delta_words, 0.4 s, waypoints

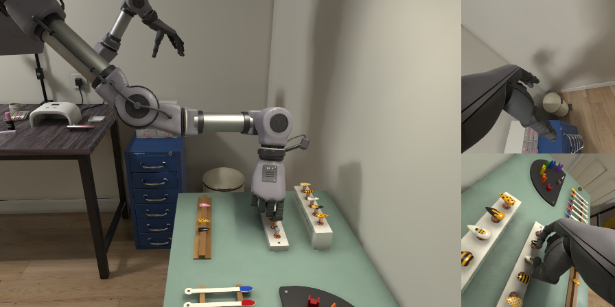R 113 484 707, -2 96 28, -6 28 -96, 8, tips 15 30 108, 22 62 110, 5 43 74, -11 40 66, -27 38 60. L -249 215 1418, 0 100 0, -87 0 -50, 96, tips 15 12 123, 26 -105 124, 5 -106 125, -16 -106 122, -40 -102 103. Base. Camera 1331, 1 42 91, 100 -2 0

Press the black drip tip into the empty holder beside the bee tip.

R right 1 down 3 tipaway 0 close 1t500501500i500500500m500500499r500500500l500500500 B500500500
